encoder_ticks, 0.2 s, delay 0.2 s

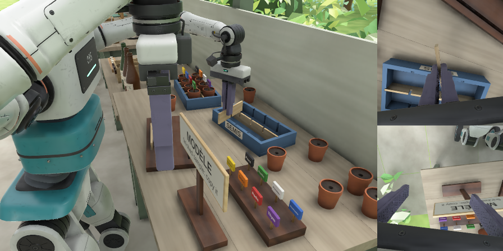R joints 142 69 -105 108 -61 115 -136, 340 -350 324, 0 0 -100, 0 100 0, 128. L joints 102 24 -104 74 -76 84 -89, 549 141 119, -1 0 -100, -69 73 0, 5. Torso joints 372. Base. Camera 353 -748 563, 6 87 -49, 100 -8 -2
3663,2829,849,3282,1358,3357,500,128,3210,2321,860,2889,1181,3009,1035,5,372,0,0,2048

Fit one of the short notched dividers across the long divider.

3662,2829,849,3282,1358,3358,499,128,3153,2227,877,2581,1165,3035,646,0,372,0,0,2048
